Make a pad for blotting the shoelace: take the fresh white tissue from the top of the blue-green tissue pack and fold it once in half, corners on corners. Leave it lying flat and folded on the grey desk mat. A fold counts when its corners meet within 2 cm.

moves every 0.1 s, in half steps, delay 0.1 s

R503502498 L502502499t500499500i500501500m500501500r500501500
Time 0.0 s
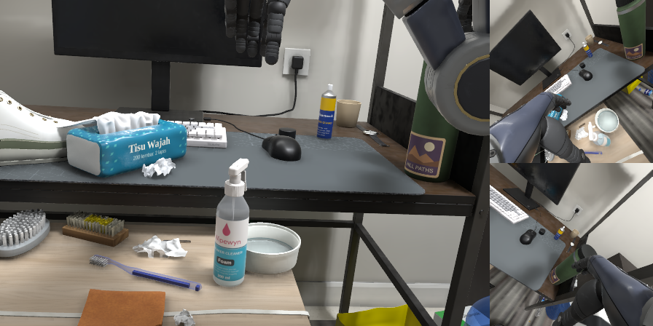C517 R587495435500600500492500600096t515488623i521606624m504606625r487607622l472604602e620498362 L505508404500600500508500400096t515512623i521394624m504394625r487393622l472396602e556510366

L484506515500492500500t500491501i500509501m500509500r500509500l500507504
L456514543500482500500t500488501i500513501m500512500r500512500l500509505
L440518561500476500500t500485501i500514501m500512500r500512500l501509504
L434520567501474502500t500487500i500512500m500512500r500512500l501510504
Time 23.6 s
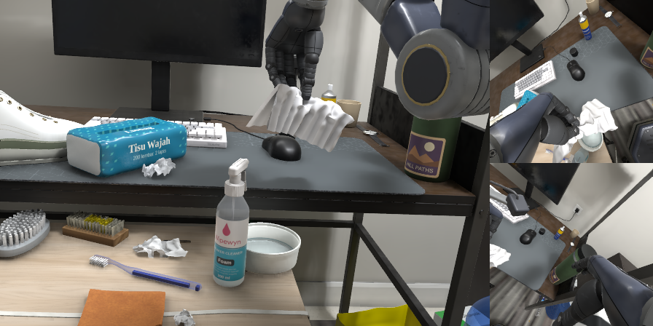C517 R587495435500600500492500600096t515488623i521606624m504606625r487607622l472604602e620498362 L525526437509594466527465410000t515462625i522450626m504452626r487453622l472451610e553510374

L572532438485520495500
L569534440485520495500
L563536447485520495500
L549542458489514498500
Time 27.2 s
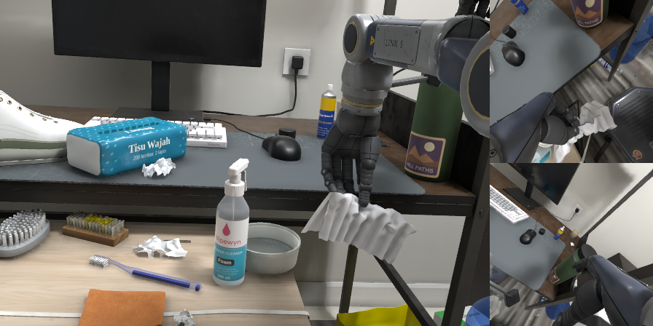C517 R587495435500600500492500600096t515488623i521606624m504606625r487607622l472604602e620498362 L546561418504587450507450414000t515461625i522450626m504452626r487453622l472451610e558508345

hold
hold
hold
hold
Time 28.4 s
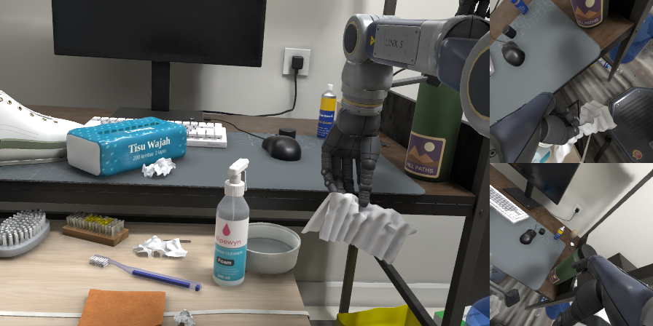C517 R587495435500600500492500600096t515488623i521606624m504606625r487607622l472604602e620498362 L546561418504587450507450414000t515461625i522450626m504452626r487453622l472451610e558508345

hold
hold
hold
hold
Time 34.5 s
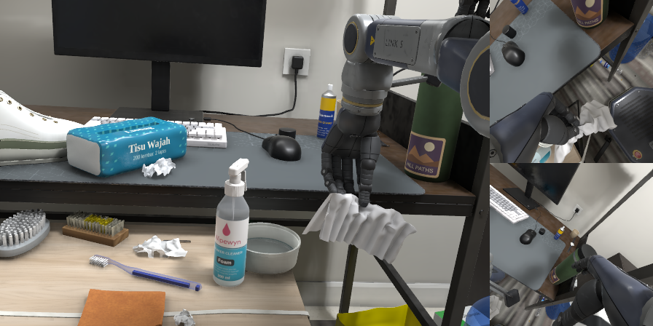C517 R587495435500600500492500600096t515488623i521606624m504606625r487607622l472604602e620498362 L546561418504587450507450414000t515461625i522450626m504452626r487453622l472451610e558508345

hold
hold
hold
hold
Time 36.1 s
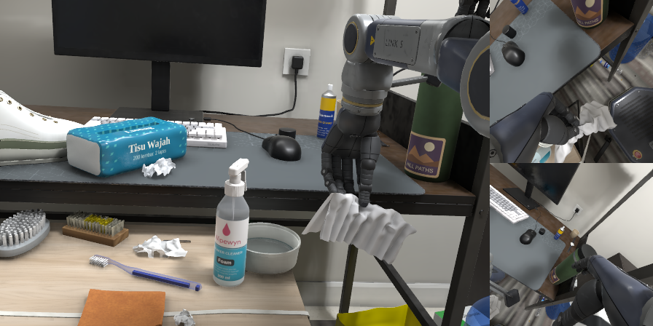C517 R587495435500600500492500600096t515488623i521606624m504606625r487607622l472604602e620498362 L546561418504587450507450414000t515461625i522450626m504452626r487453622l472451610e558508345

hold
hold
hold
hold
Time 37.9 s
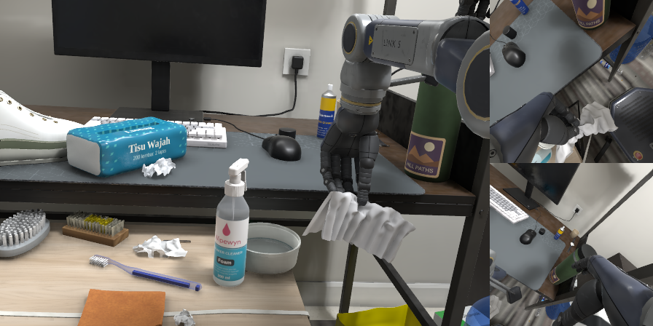C517 R587495435500600500492500600096t515488623i521606624m504606625r487607622l472604602e620498362 L546561422504587450507450414000t515461625i522450626m504452626r487453622l472451610e557509349

L498502544
L497502543
L497500543
L499500542
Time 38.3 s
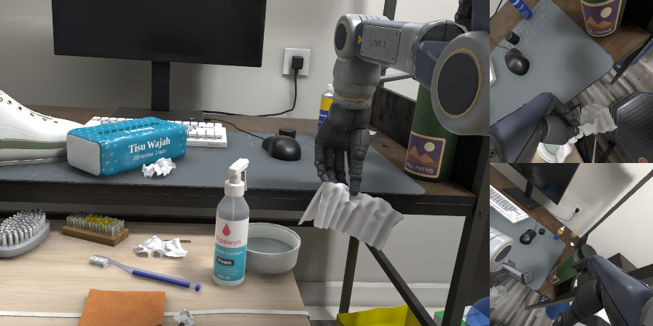C517 R587495435500600500492500600096t515488623i521606624m504606625r487607622l472604602e620498362 L545561432504587450507450414000t515461625i522450626m504452626r487453622l472451610e556510359

L500502543
L498502544
L498502544
L497502543
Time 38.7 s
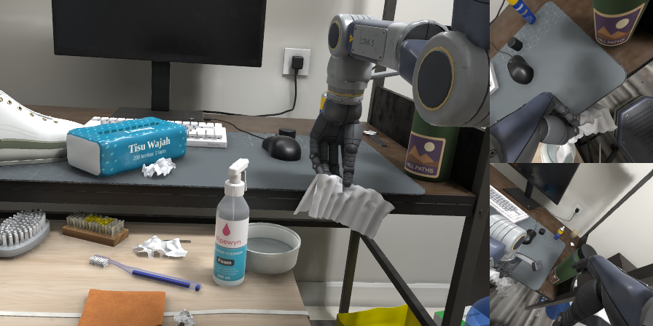C517 R587495435500600500492500600096t515488623i521606624m504606625r487607622l472604602e620498362 L544561441504586450507450414000t515461625i522450626m504452626r487453622l472451610e554510369

L497502543
L497502543
L497502543
L497500543503500501500
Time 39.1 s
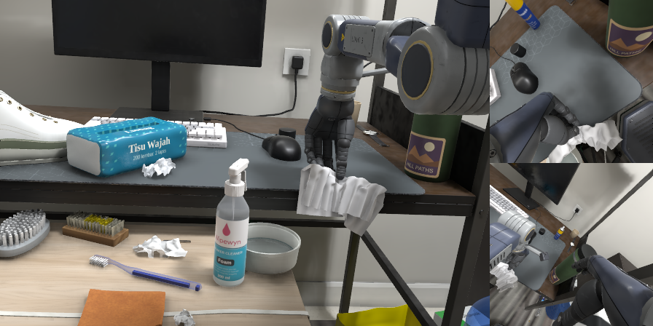C517 R587495435500600500492500600096t515488623i521606624m504606625r487607622l472604602e620498362 L544562450504586450507450414000t515461625i522450626m504452626r487453622l472451610e554509376

L494500542506500501500
L493502540506500501500
L493502540506500501500
L493500543506500501500
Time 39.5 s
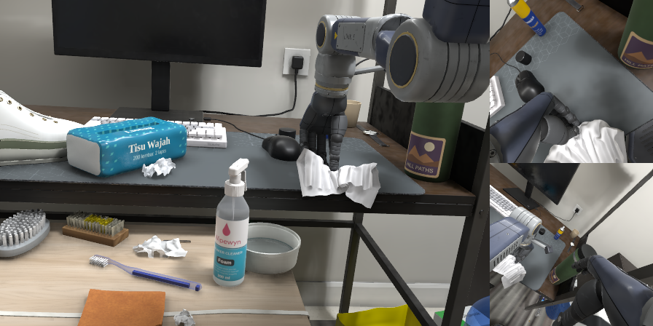C517 R587495435500600500492500600096t515488623i521606624m504606625r487607622l472604602e620498362 L542562460504588452507452412000t515461625i522450626m504452626r487453622l472451610e552507384

L491498542506500501500
L491500542506500501500
L494500538506500501500
L497500524
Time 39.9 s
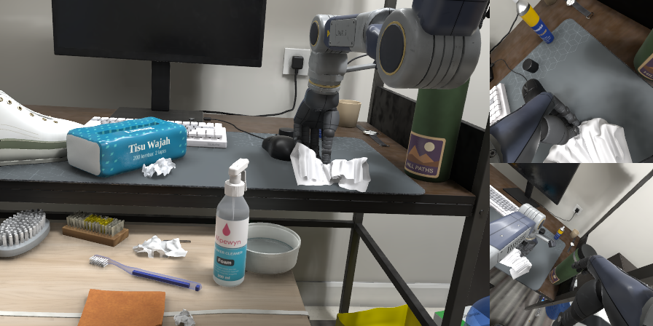C517 R587495435500600500492500600096t515488623i521606624m504606625r487607622l472604602e620498362 L540562469503589455507455411000t515461625i522450626m504452626r487453622l472451610e551505392

hold
hold
hold
hold
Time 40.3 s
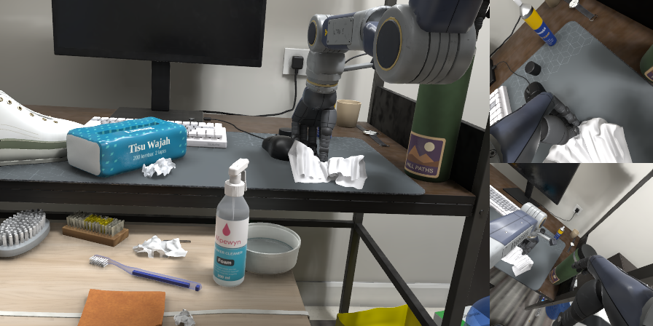C517 R587495435500600500492500600096t515488623i521606624m504606625r487607622l472604602e620498362 L540562471503590456507456410000t515461625i522450626m504452626r487453622l472451610e551504394

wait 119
L502500499t501486495i498506498m500502499r500497500l499498500
Lt501498498i499496500m500492500r500493499l498489501
Lt500510499i499486501m500486500r499483500l499483500
L502500499t500513500i500484500m500483500r500480501l501483499
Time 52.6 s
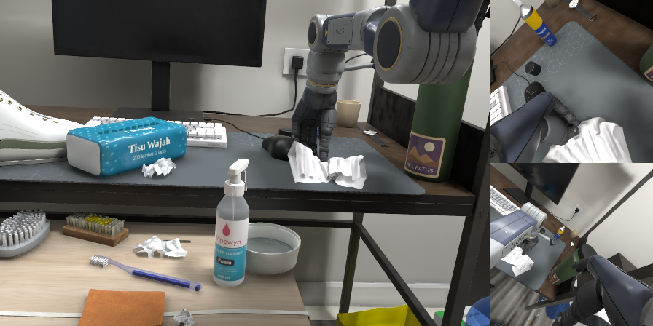C517 R587495435500600500492500600096t515488623i521606624m504606625r487607622l472604602e620498362 L540562471503590456507456410000t515461624i521448626m504448625r487449621l471444610e551504394

Lt500513500i500486499m500487500r500487500l501490499
Lt500506500i500493499l501495500
Lm500498500
hold
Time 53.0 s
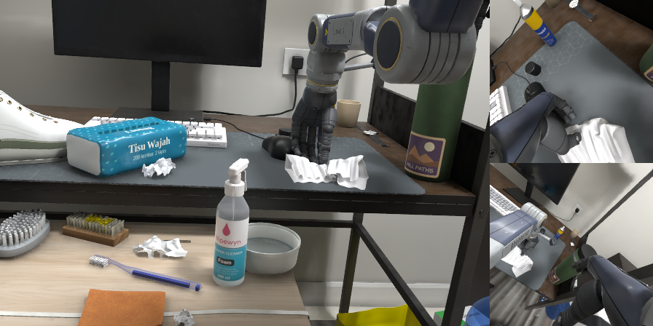C517 R587495435500600500492500600096t515488623i521606624m504606625r487607622l472604602e620498362 L540561471503590456507456410026t515474624i521432626m504432625r487433621l472430610e551504394

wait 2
L502498499
L502494499
L502488499504500499500
L503484501507500500500
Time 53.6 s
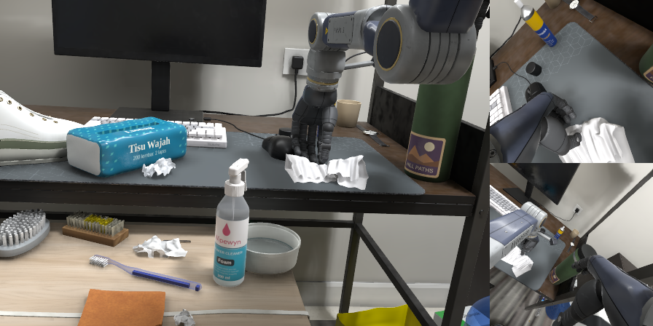C517 R587495435500600500492500600096t515488623i521606624m504606625r487607622l472604602e620498362 L540560471503590457507457410026t515474624i521432626m504433625r487432621l472430610e551504394

L500480500510500501500
L498474497513500501500
L489468491516500502500
L477464484517500501500
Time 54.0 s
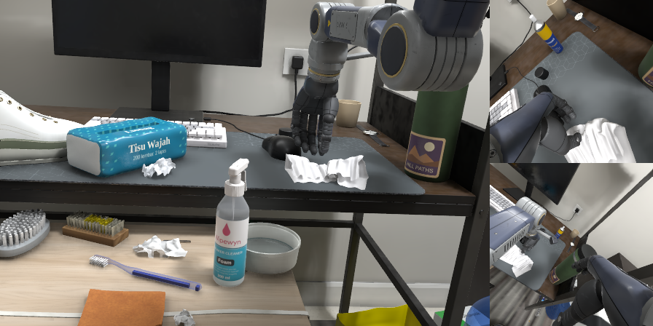C517 R587495435500600500492500600096t515488623i521606624m504606625r487607622l472604602e620498362 L539555472503594465507465407026t515474624i521432626m504433625r487432621l472430610e551505390

L464458474520500501500
L451454465523500502500
L445454460526500502500
L445454460526500502500
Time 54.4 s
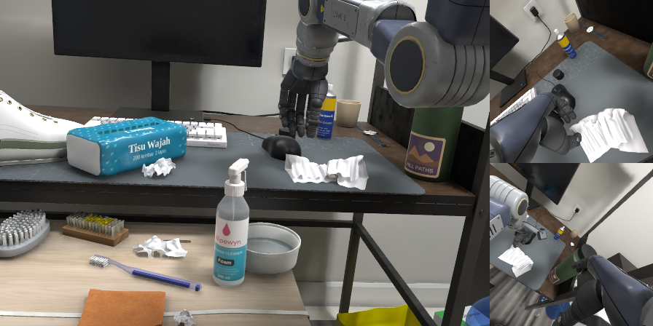C517 R587495435500600500492500600096t515488623i521606624m504606625r487607622l472604602e620498362 L528544465501599483507483402026t515474624i521432626m504433625r487432621l472430610e552509377

L445454460524500501500
L446454461523500502500
R502502499 L462468472517500503500
L485488488
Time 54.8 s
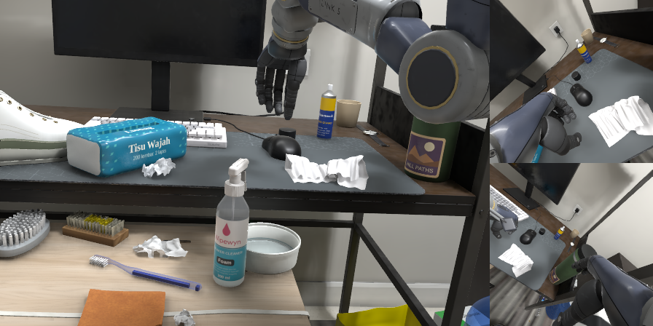C517 R587495435500600500492500600096t515488623i521606624m504606625r487607622l472604602e620498362 L517535458500600500508500400026t515474624i521432626m504433625r487432621l472430610e553510370

hold
hold
hold
hold
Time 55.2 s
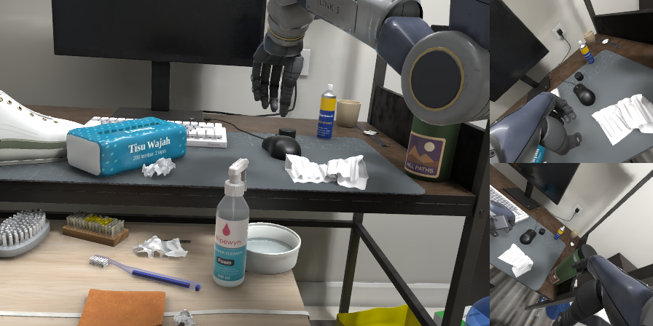C517 R587495435500600500492500600096t515488623i521606624m504606625r487607622l472604602e620498362 L517535458499600500508500400026t515474624i521432626m504433625r487432621l472430610e553510370

Lt501499500i500499500
Lt520490499i501486501m500492502r500497501
Lt543472489i503457495m499472504r499485503l498493500
Lt549454473i505439482m500441496r497456498l494478497
Lt529443460i504449477m500430479r497442487l491463489
